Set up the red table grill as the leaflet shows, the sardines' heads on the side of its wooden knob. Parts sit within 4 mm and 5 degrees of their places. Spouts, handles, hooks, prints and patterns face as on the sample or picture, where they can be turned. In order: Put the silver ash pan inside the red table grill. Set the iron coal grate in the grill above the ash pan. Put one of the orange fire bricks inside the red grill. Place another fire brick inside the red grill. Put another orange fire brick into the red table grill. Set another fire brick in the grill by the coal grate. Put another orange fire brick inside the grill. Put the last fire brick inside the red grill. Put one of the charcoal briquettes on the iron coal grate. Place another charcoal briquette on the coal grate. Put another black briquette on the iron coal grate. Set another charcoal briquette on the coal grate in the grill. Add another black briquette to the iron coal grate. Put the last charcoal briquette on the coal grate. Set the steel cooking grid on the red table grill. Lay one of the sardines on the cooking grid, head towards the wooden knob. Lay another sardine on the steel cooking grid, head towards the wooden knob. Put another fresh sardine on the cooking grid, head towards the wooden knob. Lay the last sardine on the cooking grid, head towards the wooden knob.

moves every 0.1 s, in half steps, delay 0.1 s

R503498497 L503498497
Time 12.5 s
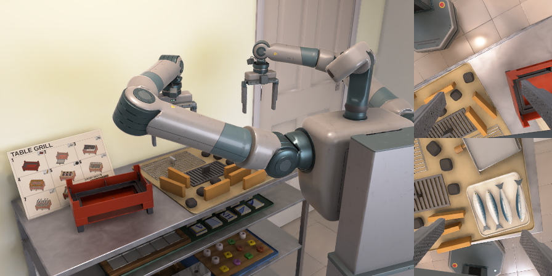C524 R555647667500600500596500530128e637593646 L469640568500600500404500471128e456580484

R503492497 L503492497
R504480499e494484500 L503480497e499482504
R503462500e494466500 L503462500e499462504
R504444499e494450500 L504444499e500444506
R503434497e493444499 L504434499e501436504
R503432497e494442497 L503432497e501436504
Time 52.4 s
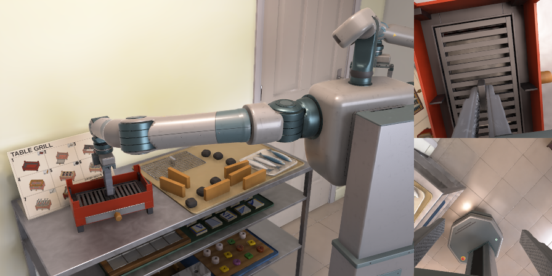C524 R665626648501600500593499464128e746580636 L405695576500600500542500409012e451606507

hold
hold
L504496499500500500514
hold
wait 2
L501496499
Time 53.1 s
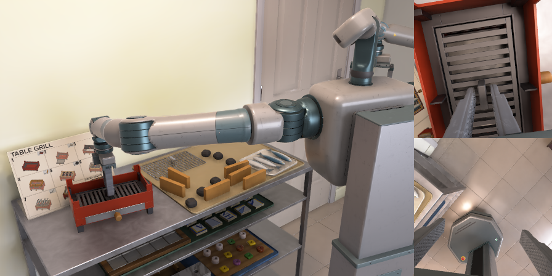C524 R665626648500600500593500464128e746579636 L405694576500600500542500409026e450606507

L501476499
L506450500
L523420511
L548406528
L583418553500496500500
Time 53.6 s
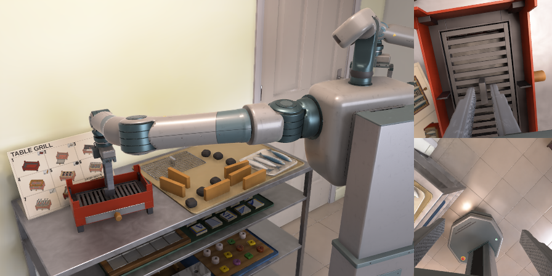C524 R665626648501600500593499464128e746579636 L408684578500600500542500409026e451605505

L610446571500494500500
L630476582500492500500
Re499500501 L638494585499492499500e491486548
L644504580500492497500
L647506574501490499500
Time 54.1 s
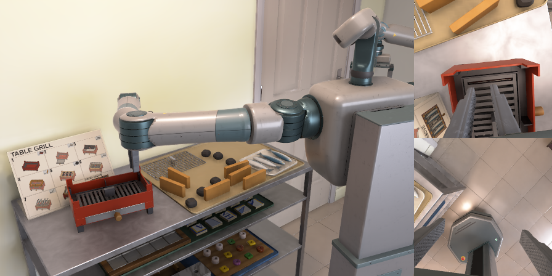C524 R665626649501600500593499464128e746579636 L434678595499600500547500412026e450602511

L653508563501490499500
L655510557501490499500
L657512550500490497500e497490574
L658512546500490497500e498484581
L660510539500490497500
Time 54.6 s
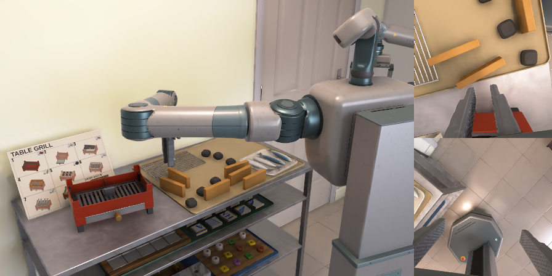C524 R665626648501600500593499464128e746580636 L466681607499600500554500416026e449601525

L661510534501490499500
L663510530501490499500
L663510527500492497500
L661510526500492497500e524492629
L663512524500490497500
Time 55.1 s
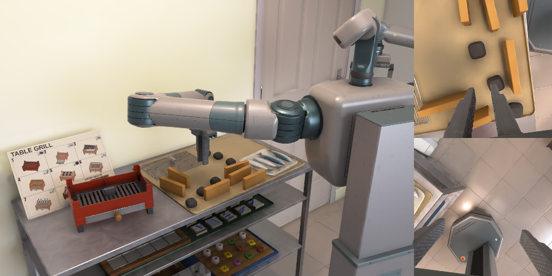C524 R665626649501600500593499464128e746580636 L503683615499600500560500420026e451599547

L663514524501490499500
L663518522501490499500e552504649
L660520522501492499500
L654526522501494499500
L631534519499496499500
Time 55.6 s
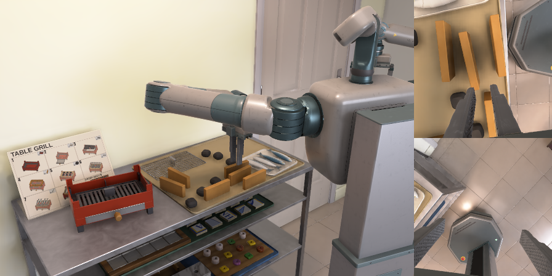C524 R665626649501600500593499464128e746579636 L534687619499600500564501423026e463600579

L603538513e563534601
L562538506500498497500e539526557
L528534500
L507520499
hold
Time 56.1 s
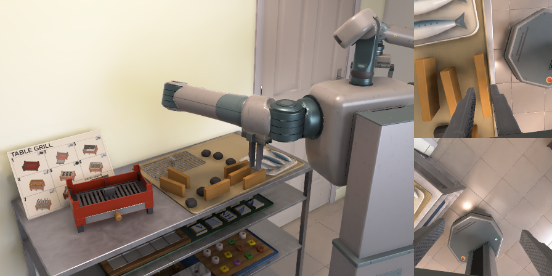C524 R665626649500600500593500464128e746580636 L548695621500600500565500424026e471605592

hold
hold
hold
hold
L497500497
L496500496
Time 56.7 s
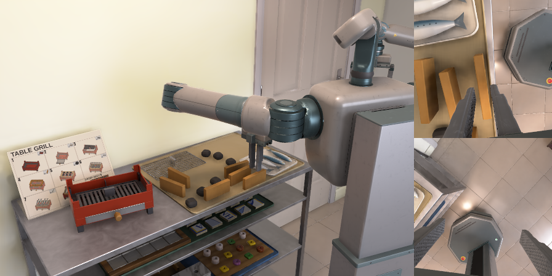C524 R665626649500600500593500464128e746580636 L548695622500600500565500424026e471606592

L494502497
hold
L497500497
hold
hold
L500502497
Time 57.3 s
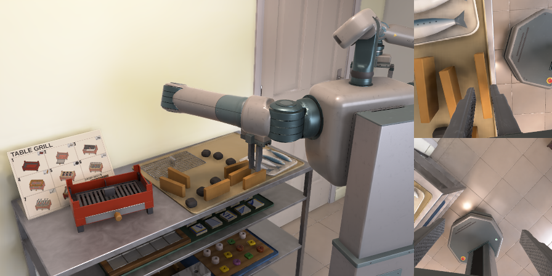C524 R665626649500600500593500464128e746580636 L547695621500600500565500424026e471606591

L500518497
L501538496501502501500
L501546496
L500540497
L500526497500500500500
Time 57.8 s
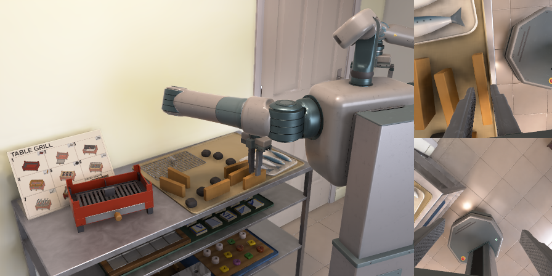C524 R665626649500600500593500464128e746580636 L547703621500600500565500424026e472611592

L499512499500500500474
hold
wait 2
L500496497
L500482497
L497460497
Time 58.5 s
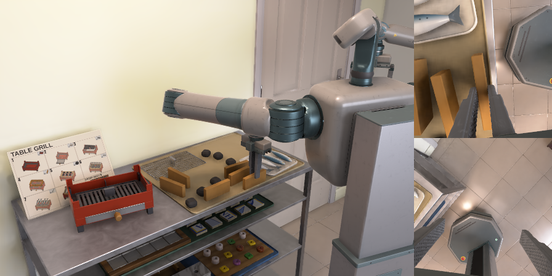C524 R665626649500600500593500464128e746580636 L547704621500600500565500424018e472612592

L489430494
Re496500504 L477406489501502499500e476434470
L452394474501504499500
L424396463501506499500
L397414450501506499500
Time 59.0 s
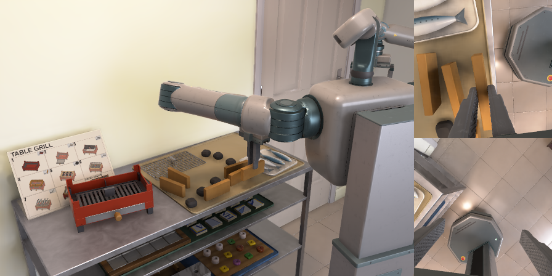C524 R665626649500600500593500464128e746580636 L542688619500600501563501423018e465599583

L379434443501508496500
L370454437501508496500e433486327
L366464436503510497500e444496319
L364470435501510499500e459506323
L366474436501510499500e472512325
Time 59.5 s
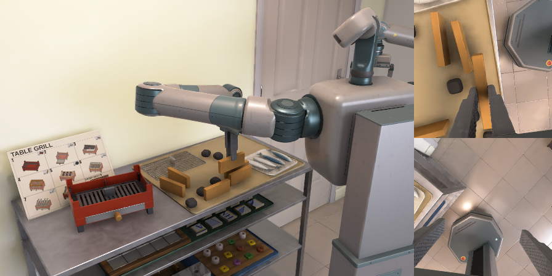C524 R665626648500600500593500464128e746580636 L516675607503600503559500419018e451596545

L364474437501508499500
L366474436501508499500
L364472437501508499500
L366472436501510499500
L364472437501510499500
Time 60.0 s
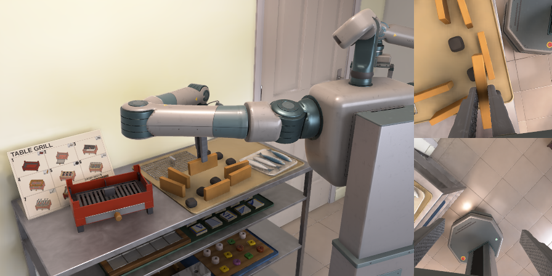C524 R665626648500600500593500464128e746580636 L487670594506600504553500415018e450601511

L366474436501510499500
L363474436501508499500
L363476436501508499500
L363478436501510499500
L364480437501510499500
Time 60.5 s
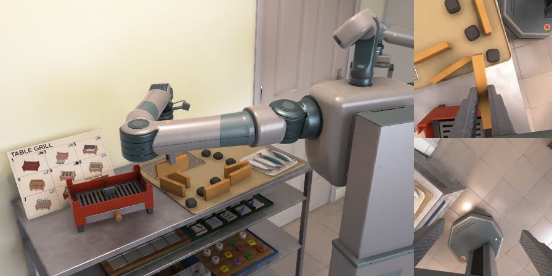C524 R665626648500600500593500464128e746580636 L455665579509599505546500411018e454606491

L366484439501508499500
Re499498501 L370488440500506500500e507510484
L390500449
L415512460
L449520477
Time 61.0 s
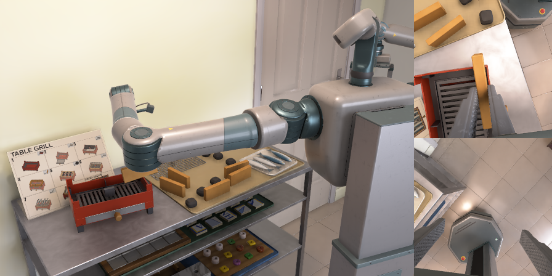C524 R665626648500600500593500464128e746580636 L431664568511599505543500409018e456608486

L476522490
L493514499
hold
L503498500
hold
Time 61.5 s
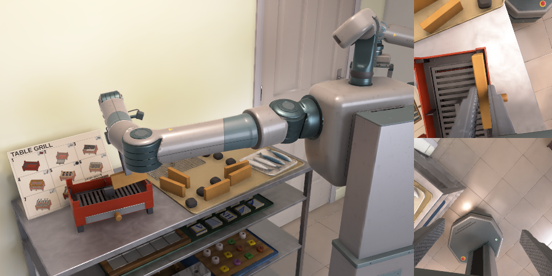C524 R665626648501600500593500464128e746580636 L426668566510599505542500409018e456608486

hold
hold
hold
L506494500
hold
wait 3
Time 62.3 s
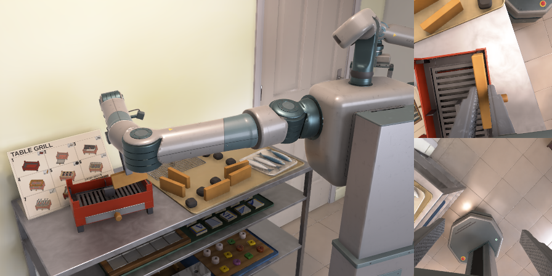C524 R665626648501600500593499464128e746580636 L427668566510599505542500409018e456608486

L503514500
L503530500
L503546497
L503552497
L503548497
L503538497
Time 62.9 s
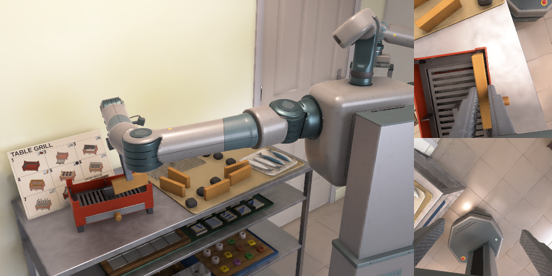C524 R665626648501600500593499464128e746580636 L427676566510599505542500409018e456608486

L500522497
L497508494
L497502492
L499504490
L503510492497500506500
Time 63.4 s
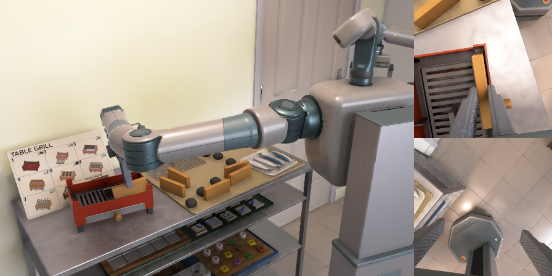C524 R665626648501600500593500464128e746580636 L426680566510599505542500409018e457608486

L506518494494500511500
L507526496493500516500
L507532499493500516500
L506530500494500511500
L504524501
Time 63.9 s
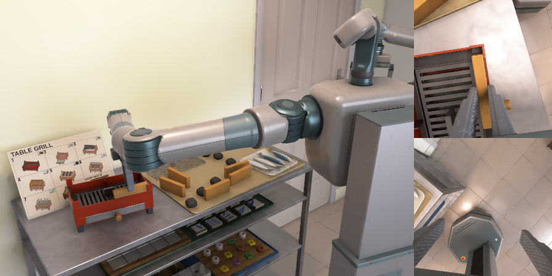C524 R665626649500600500593500464128e746580636 L427686565501600501542500409018e457608486

L503514500
L503506500500500503500
hold
hold
hold
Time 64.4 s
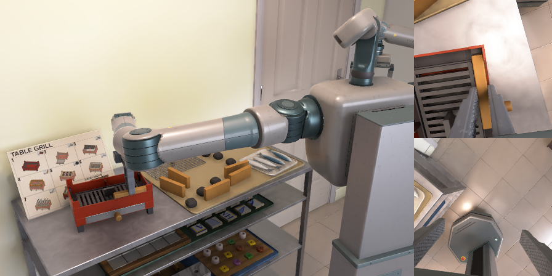C524 R665626648500600500593500464128e746580636 L427687566500600500542500409018e456608486

L501506499500500500510
L501506499500500500509
hold
hold
L503494497
L504476499
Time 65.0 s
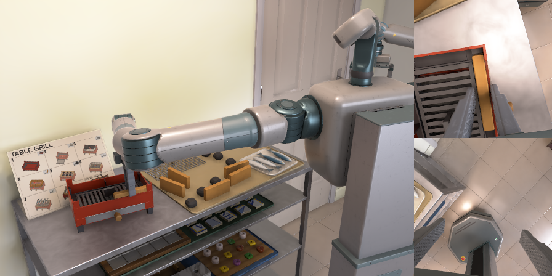C524 R665626649501600500593499464128e746580636 L427689566500600500542500409027e456608487

L507454501
L525432517
L549422535
L580436558500498500500
L604460577500496500500
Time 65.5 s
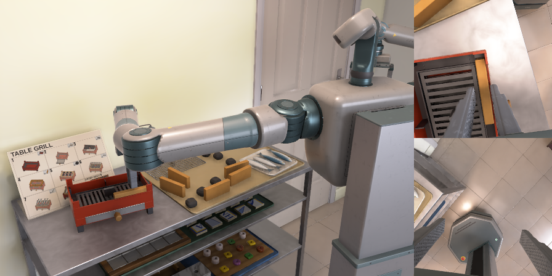C524 R665626648501600500593499464128e746580636 L432678569500600500542500409027e456607488

L617486587500494500500
L623502592500494500500
L624512591500494500500
Re499500501 L624514591499494499500e477478607
L623514589501494499500e483472619
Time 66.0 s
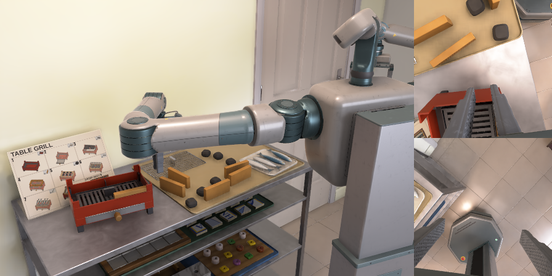C524 R665626649501600500593499464128e746580636 L459677590499600500546500411027e451604506

L621514591501494499500e486470624
L623514589501494499500
L624516591
L624516591501496499500
L623518592501494499500
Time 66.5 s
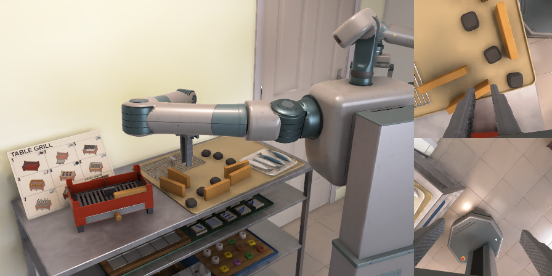C524 R665626649501600500593499464128e746580636 L482680608499600500550500413027e449599534

L621518591501494499500e528492656
L621520591501494499500e536492653
L621520591501494499500
L621522588
L619526588501496499500
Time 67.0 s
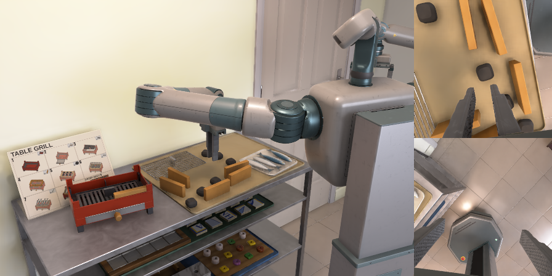C524 R665626649501600500593499464128e746580636 L508684628500600500554500416027e457598567

L613532582501496499500
L595538570
L572538552e552524584
L542536531e532520550
L520530511e517516525
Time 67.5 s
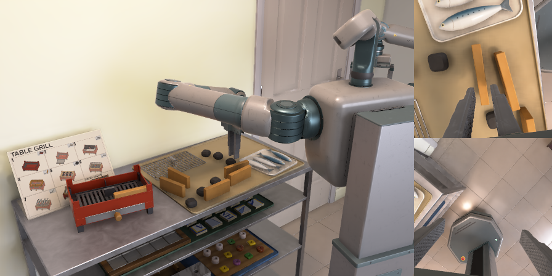C524 R665626649500600500593500464128e746579636 L529692644500600499555500417027e469602589

L504522499
hold
hold
hold
hold
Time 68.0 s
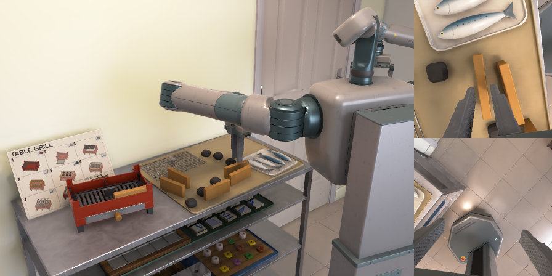C524 R665626649500600500593500464128e746579636 L530695645500600500555500417027e470604590

hold
hold
L497498497
hold
L497500497
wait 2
L499518499
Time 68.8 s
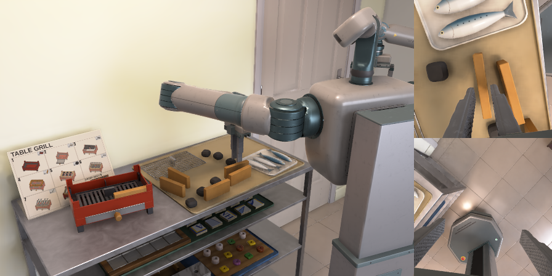C524 R665626649500600500593500464128e746579636 L530696644500600500555500417027e469604589

L499538499
L500548497
L500542497
L500526497
L500510497501500501474
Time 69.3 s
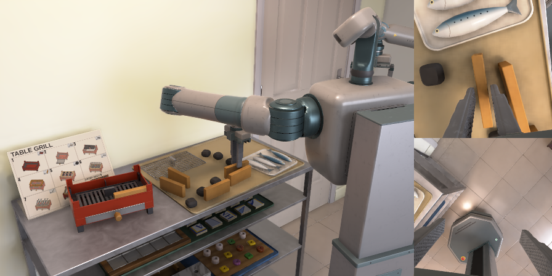C524 R665626649500600500593500464128e746579636 L530704644500600500555500417027e470609590

hold
L500498497
hold
L499496499
L497480497
L496460496
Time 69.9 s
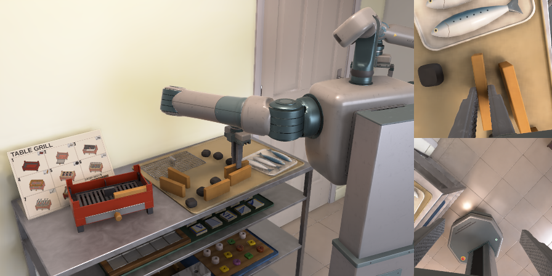C524 R665626649500600500593500464128e746579636 L530704644500600500555500417018e470609590

L479430490
Re497502503 L459410482e470448459
L425402470500502497500e455444429
L400408459501504496500e444450401
L378420452501504496500
